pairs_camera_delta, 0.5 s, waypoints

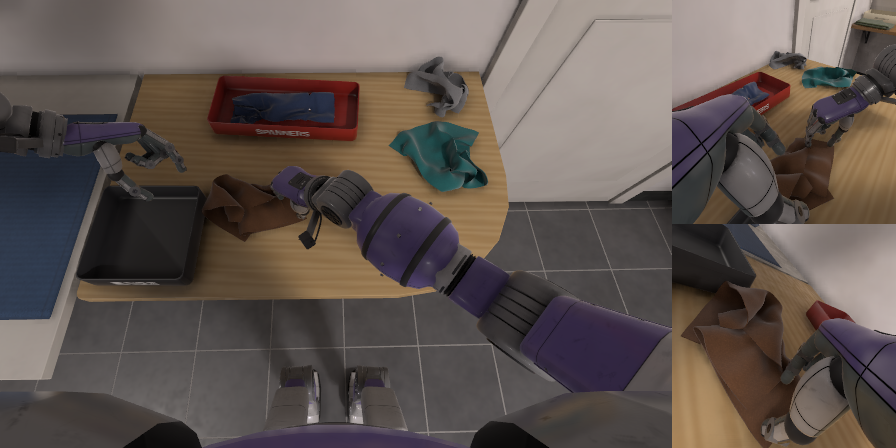R -97 -42 695, -13 29 95, -73 -68 10, 26, tips 15 18 125, 15 75 125, 6 43 74, -10 40 66. L -291 -75 550, 45 66 60, -62 72 -32, 36, tips 15 -11 124, 15 -82 125, 6 -43 74, -10 -40 66. Base. Head 0 66. Camera 639, 0 -41 -91

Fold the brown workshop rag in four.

R: position x=+5 y=+0 z=+6 rotation rx=-5.4 ry=+8.5 rz=+7.9 grip=+7 thumb thumb_x=+0 thumb_y=-7 thumb_z=+0 index index_x=+0 index_y=+1 index_z=+0 middle middle_x=+0 middle_y=+0 middle_z=+0 ring ring_x=+0 ring_y=+0 ring_z=+0 | L: position x=+0 y=+0 z=+0 grip=-1 thumb thumb_x=+0 thumb_y=-1 thumb_z=+0 index index_x=+0 index_y=+0 index_z=+0 middle middle_x=+0 middle_y=+0 middle_z=+0 ring ring_x=+0 ring_y=+0 ring_z=+0 | base forward=+0 left=+0 turn_left=+0.0 | head pan=+0.0 tilt=-0.1
